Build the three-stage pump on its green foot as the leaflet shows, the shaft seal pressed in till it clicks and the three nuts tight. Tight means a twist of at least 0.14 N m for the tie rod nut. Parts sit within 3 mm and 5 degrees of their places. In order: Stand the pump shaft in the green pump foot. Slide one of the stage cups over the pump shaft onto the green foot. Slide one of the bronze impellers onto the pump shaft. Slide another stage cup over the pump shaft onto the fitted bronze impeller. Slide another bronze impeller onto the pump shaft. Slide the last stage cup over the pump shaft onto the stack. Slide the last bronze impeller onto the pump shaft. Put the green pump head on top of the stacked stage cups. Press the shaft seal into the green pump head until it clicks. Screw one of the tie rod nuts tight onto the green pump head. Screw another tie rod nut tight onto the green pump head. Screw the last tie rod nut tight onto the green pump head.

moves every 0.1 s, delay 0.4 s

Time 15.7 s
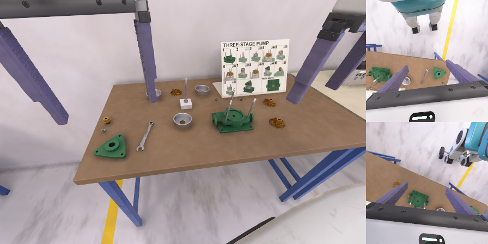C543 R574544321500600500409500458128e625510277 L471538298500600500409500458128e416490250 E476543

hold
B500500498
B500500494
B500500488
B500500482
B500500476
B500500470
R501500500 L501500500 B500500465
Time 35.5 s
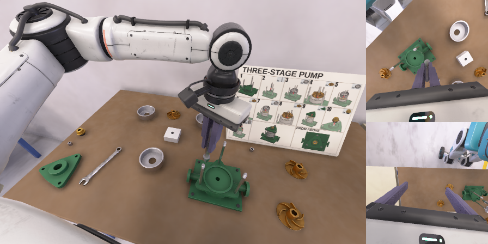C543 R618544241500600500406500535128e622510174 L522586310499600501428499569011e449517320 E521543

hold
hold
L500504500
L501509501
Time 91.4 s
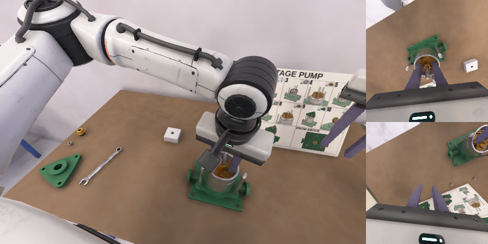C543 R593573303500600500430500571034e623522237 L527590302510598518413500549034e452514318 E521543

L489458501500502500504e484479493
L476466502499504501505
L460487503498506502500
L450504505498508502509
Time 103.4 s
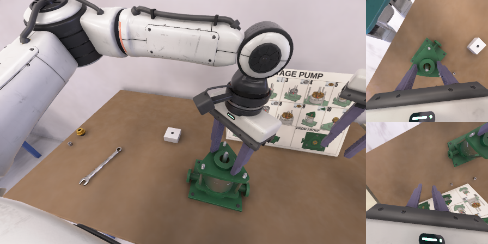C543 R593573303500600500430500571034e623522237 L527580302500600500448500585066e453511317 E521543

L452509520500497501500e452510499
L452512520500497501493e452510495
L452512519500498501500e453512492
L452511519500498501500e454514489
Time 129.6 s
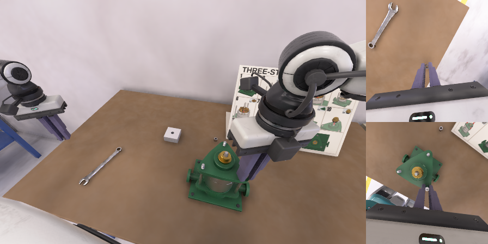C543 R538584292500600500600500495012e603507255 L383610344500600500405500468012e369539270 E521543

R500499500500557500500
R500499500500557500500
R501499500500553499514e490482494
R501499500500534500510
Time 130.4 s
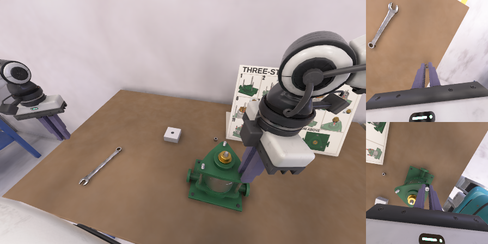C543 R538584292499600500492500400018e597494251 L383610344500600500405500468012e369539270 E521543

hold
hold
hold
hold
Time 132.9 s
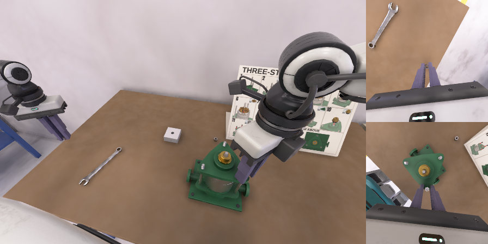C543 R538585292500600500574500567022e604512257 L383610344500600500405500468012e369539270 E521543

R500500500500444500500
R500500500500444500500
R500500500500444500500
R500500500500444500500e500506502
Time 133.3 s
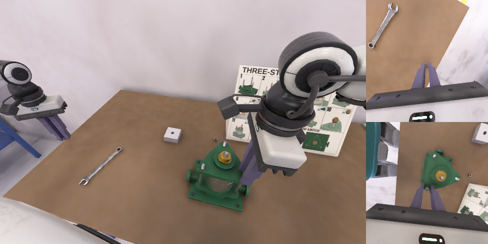C543 R538584292500600500496500600022e605517258 L383610344500600500405500468012e369539270 E521543

R500500500500444499500
R500500500500444500500
R500501500500444500500
R501500500500448500478
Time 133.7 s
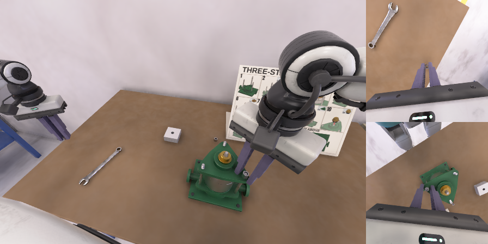C543 R538584292500600500421500562022e606521259 L383610344500600500405500468012e369539270 E521543

R500500500500466500500
R500500500500486500500
hold
hold
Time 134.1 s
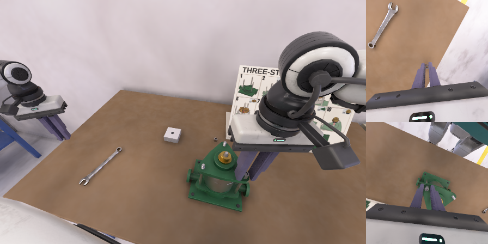C543 R538585292500600500402500481022e606525260 L383610344500600500405500468012e369539270 E521543

R499500500500500500500
hold
hold
hold
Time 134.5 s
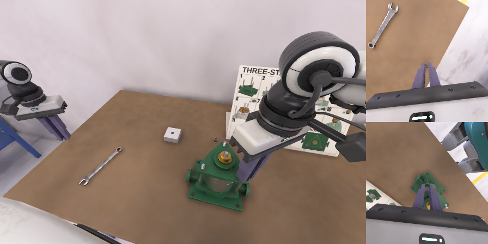C543 R538584292500600500408500460012e606526260 L383610344500600500405500468012e369539270 E521543

R500500500500524500500e500493498
R500500500500548500500
R500500500500555500500
R500500500500556500500
R500500500500556500500e499490498
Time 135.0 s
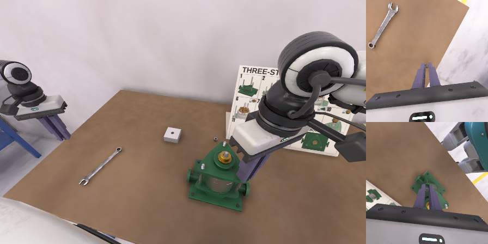C543 R538584292500600500406500465012e606525260 L383610344500600500405500468012e369539270 E521543

R500500500500556500500
R500500500500556500500
R500500500500556500500
R500500500500556500500e499489497
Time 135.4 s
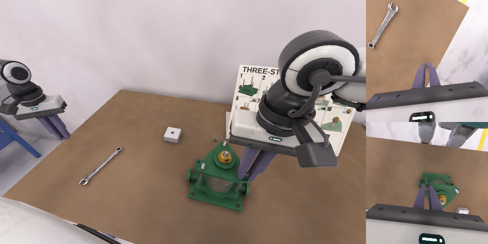C543 R538584292500600500412500548012e605521259 L383610344500600500405500468012e369539270 E521543

R500500500500556500500
R500500500500556500500
R500500500500556500500e498489497
R500500500500556500500
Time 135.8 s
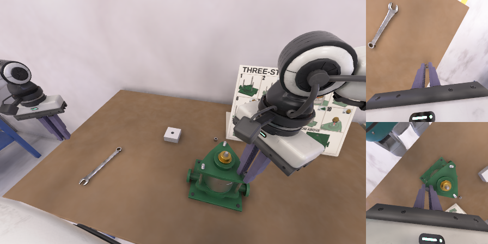C543 R538584292500600500479500598012e605517258 L383610344500600500405500468012e369539270 E521543

R500500500500556500500
R500500500500556500500e496486496
R500500500500556500500
R500500500500556500500
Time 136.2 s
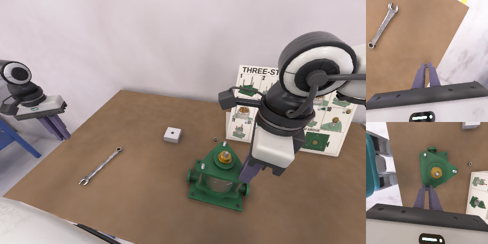C543 R538585292500600500561500579012e604512257 L383610344500600500405500468012e369539270 E521543

R500500500500556500500
R499500500500556500500
R499500500500556500500e493484496
R499500500499556500500
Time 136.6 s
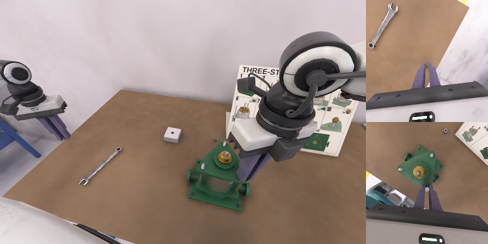C543 R538584292500600500600500505012e603506255 L383610344500600500405500468012e369539270 E521543

R499500500499556500500
R499500500500556500500
R499500500500552500514
R499500500500534500510
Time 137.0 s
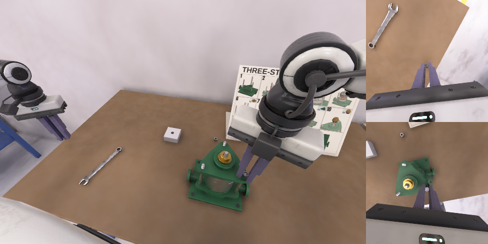C543 R538585292500600500568500427012e600500253 L383610344500600500405500468012e369539270 E521543

R499500500500514500500
R500500500500504500500
hold
hold
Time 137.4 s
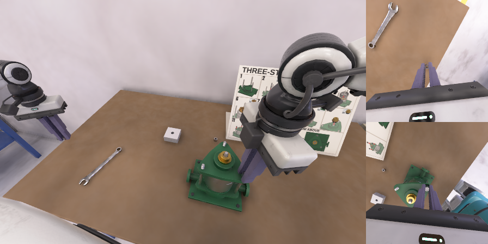C543 R538585292500600500496500400012e597495251 L383610344500600500405500468012e369539270 E521543

hold
hold
hold
R500500500500476500500e502504501
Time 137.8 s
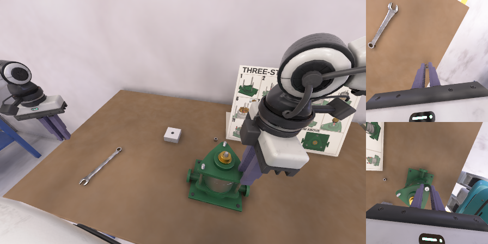C543 R538585292500600500489500401022e597495251 L383610344500600500405500468012e369539270 E521543

R500500500500452500500
R500500500500444500500
R500500500500444500500
R500500500500444500500
R500500500500444500500
R500501500500444500500e504512504
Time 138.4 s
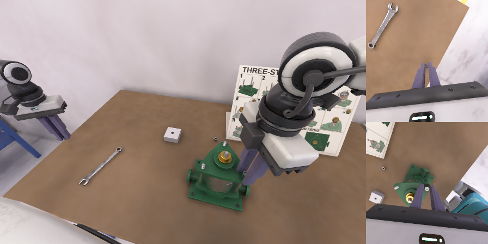C543 R538584292500600500535500406022e600499253 L383610344500600500405500468012e369539270 E521543

R501501500500444500500
R500500500500444500500
R500500500501444500500
R500500500500444500500e503510503
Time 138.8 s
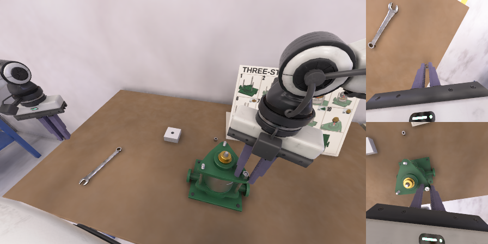C543 R538585292500600499594500466022e602506255 L383610344500600500405500468012e369539270 E521543

R500500500500444500500
R500500500500444500500
R500500500500444500500
R500500500500444500500e502509502
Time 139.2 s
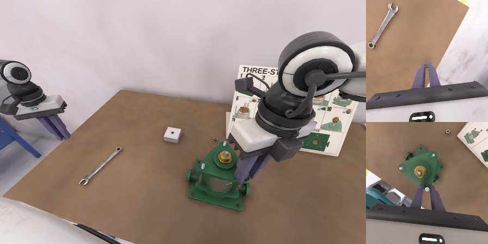C543 R538585292500600500587500550022e604511257 L383610344500600500405500468012e369539270 E521543

R500500500500444500500
R500500500500444500500
R500501500500444500500
R500501500500444500500e500507502
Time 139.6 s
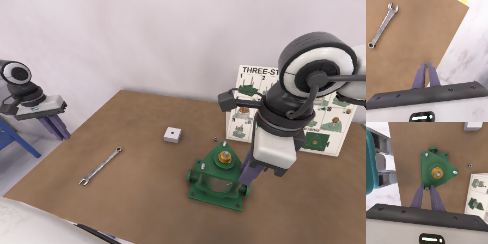C543 R538584292500600500518500598022e605516258 L383610344500600500405500468012e369539270 E521543

R500500500500444500500
R500499500500444500500
R500500500500444499500
R500501500500444499500
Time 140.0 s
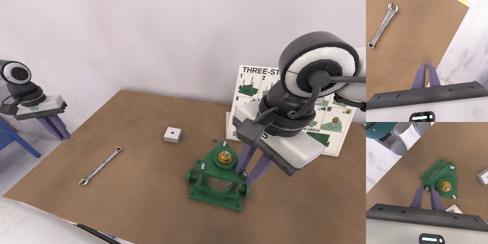C543 R538585292500600500437500577022e606520259 L383610344500600500405500468012e369539270 E521543

R500500500500448500478e501506501
R500500500500466500500
R500500500500486500500
R500500500500496500500
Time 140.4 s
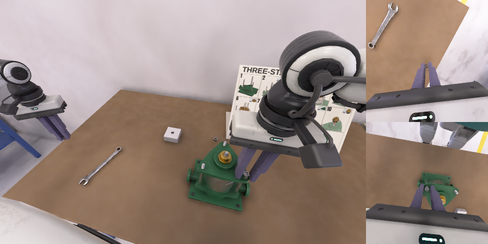C543 R538584292500600500400500502022e606525260 L383610344500600500405500468012e369539270 E521543

hold
hold
hold
hold
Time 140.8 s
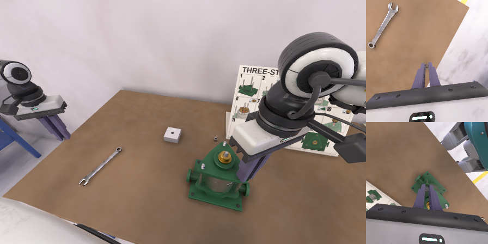C543 R538585292500600500408500460012e606526260 L383610344500600500405500468012e369539270 E521543

R500500500500524500500
R500500500500548500500
R500500500500555500500e499490498
R500500500500556500500
R500500500500556500500
R500500500500556500500
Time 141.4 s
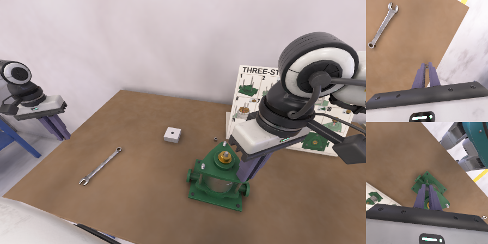C543 R538585292500600500401500485012e606525260 L383610344500600500405500468012e369539270 E521543

R500500500500556500500e500489497
R500500500500556500500
R500500500500556500500
R500500500500556500500
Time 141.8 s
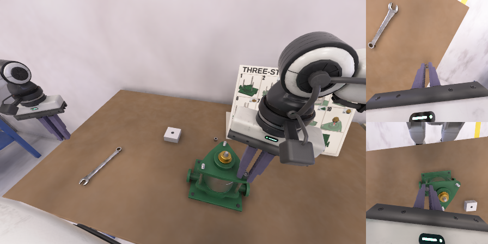C543 R538585292500600500424500565012e606521259 L383610344500600500405500468012e369539270 E521543

R500500500500557500500e498488497
R500500500500557500500
R500500500500556500500
R500500500500556500500
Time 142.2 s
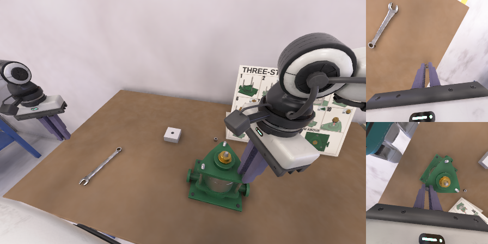C543 R538585292500600500500500600012e605516258 L383610344500600500405500468012e369539270 E521543

R500500500500556500500e497487496
R500500500500556500500
R499500500500556500500
R499500500500556500500
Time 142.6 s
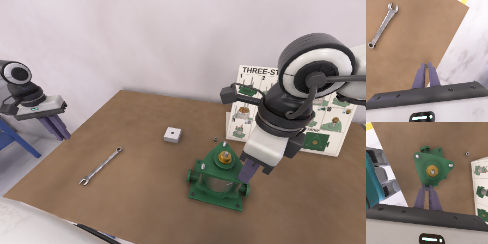C543 R538585292500600500577500564012e604512257 L383610344500600500405500468012e369539270 E521543

R499500500500556500500e495485495
R500500500500556500500
R500500500500556500500
R499500500500556500500
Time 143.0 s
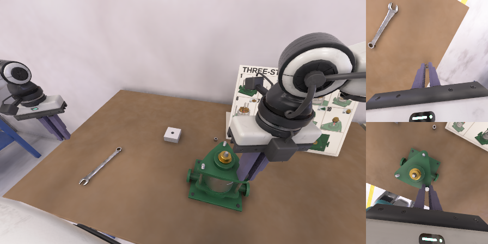C543 R538585292500600500598500483012e602506255 L383610344500600500405500468012e369539270 E521543

R499500500500556500500e491483495
R499500500500552500514
R499500500500534500510
R499500500500514500500
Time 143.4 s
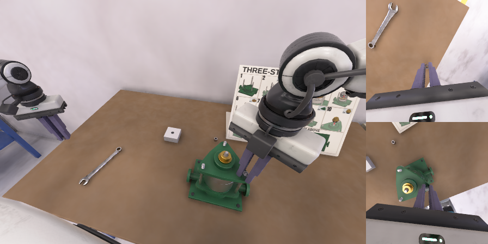C543 R538585292500600500551500414012e600500253 L383610344500600500405500468012e369539270 E521543

hold
R501500500500500500500
R501500500
hold
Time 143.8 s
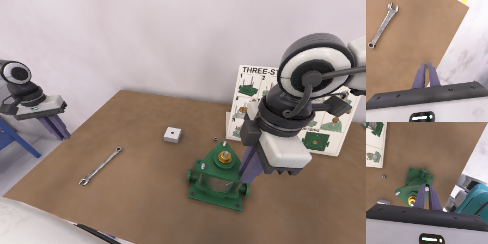C543 R538585292500600500490500401018e597495251 L383610344500600500405500468012e369539270 E521543

hold
hold
R500500500500477500500
R500500500500454500500
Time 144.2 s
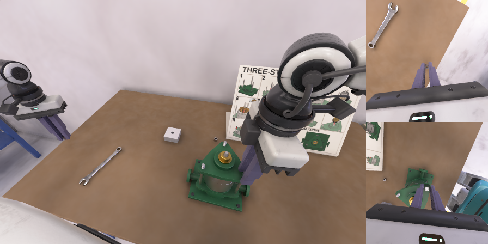C543 R538585292500600500489500401022e597495251 L383610344500600500405500468012e369539270 E521543

R500500500500447500500
R500500500500447500500
R500500500500446500500
R500500500500446500500e506511503
R500500500500447500500
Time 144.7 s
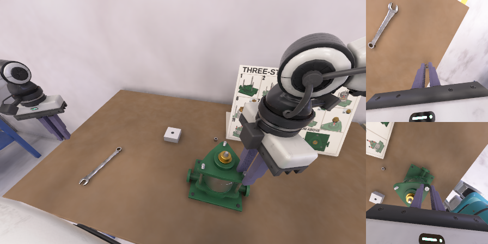C543 R538585292500600500533500406022e600500253 L383610344500600500405500468012e369539270 E521543

R500500500501446500500
R500500500500446500500
R500500500500447500500e503510503
R500500501500447500500
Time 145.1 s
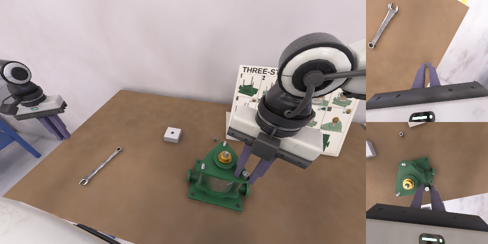C543 R538585292500600499592500461022e602506255 L383610344500600500405500468012e369539270 E521543

R500501500500446500500
R500500500500446500500
R500500500500446500500e502509502
R500500500500446500500
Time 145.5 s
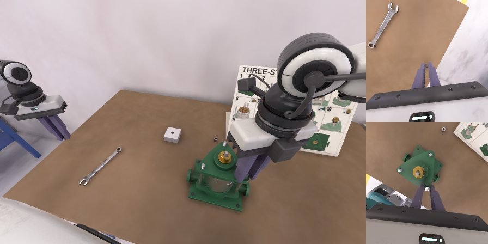C543 R538585292500600500591500541022e604511257 L383610344500600500405500468012e369539270 E521543

R500500500500446500500
R500501500500447500500
R500500500500447500500e501507502
R500500500500446500500
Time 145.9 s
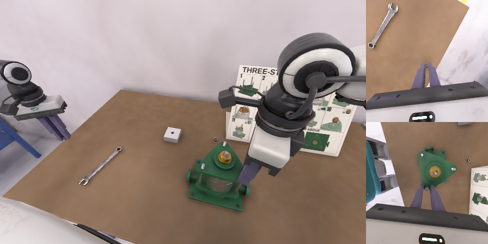C543 R538585292500600500531500595022e605516258 L383610344500600500405500468012e369539270 E521543

R500500500500450500478
R500500500500468500500
R500500500500486499500
hold
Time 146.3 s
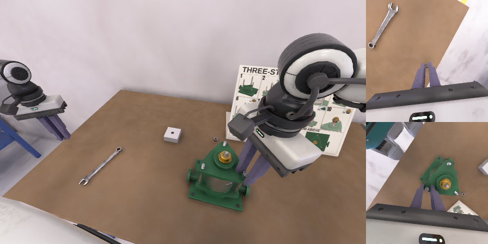C543 R538585292500600500450500587022e606520259 L383610344500600500405500468012e369539270 E521543

hold
hold
hold
R500500500500523500500
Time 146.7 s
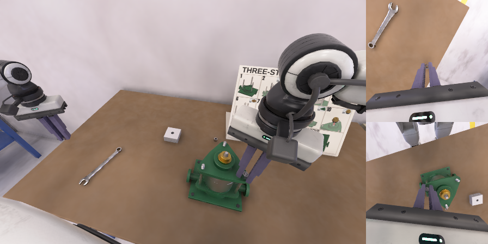C543 R538585292500600500420500560012e605522259 L383610344500600500405500468012e369539270 E521543

R500500500500547500500e500491497
R500500500500555500500
R500500500500555500500
R500500500500554500500
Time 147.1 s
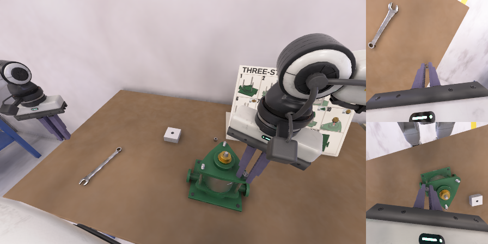C543 R538585292501600500429500571012e605521259 L383610344500600500405500468012e369539270 E521543

R500500500500554500500e499489497
R500500500500555500500
R500500500500555500500
R500500500500555500500
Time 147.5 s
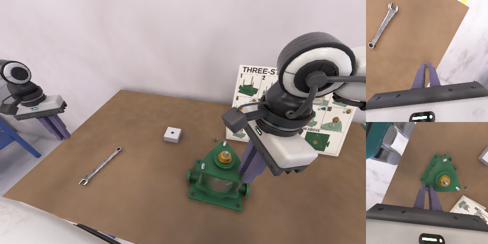C543 R538585292501600500506500600012e605517258 L383610344500600500405500468012e369539270 E521543

R500500500500555500500e497487496
R500500500500555500500
R500500500500555500500
R500500500500555500500
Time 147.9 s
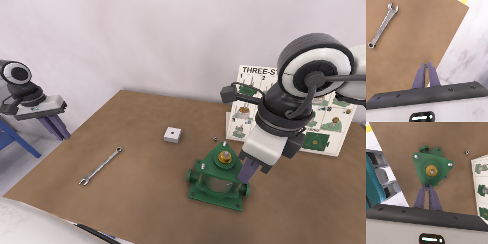C543 R538585292500600499579500562012e604513257 L383610344500600500405500468012e369539270 E521543

R499500500500555500500e495485496
R499500500500554500500
R499500500500554500500
R500500500500555500500
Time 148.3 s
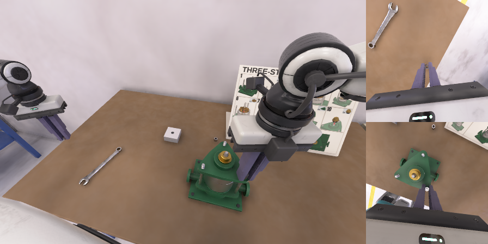C543 R538585292500600500598500481012e603507255 L383610344500600500405500468012e369539270 E521543

R500500500500552500514
R499500500500533500510
R499500500500513500500
R500500500500504499500
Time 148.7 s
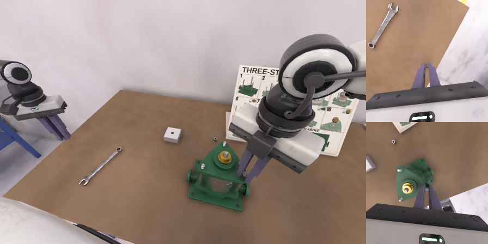C543 R538585292499600500551500414012e601501253 L383610344500600500405500468012e369539270 E521543

hold
hold
hold
hold
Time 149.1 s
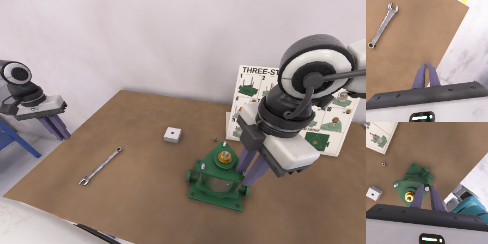C543 R538585292500600500522500402022e599499253 L383610344500600500405500468012e369539270 E521543

R500487500500500500540 L511497496500499500500
R503474501500500500540 L524493491500498500500
R514473507500500500540 L536490487500498500500
R527480513500500500540 L544489485500497500500
R536492518500500501540 L547488483499497500500
R542501520500500500540 L548487483499497499500
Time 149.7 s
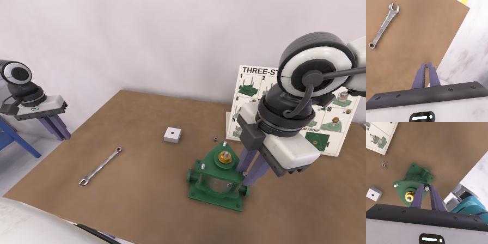C543 R538581292500600500522500402022e600497251 L387609343500600500406500467012e369539269 E521543

R544505521500500499538e513509493 L548487483499497499500
R543505521 L548488482499497499500
R543505521500500500500 L549488483499497499500
R544505521 L549487483499497499500
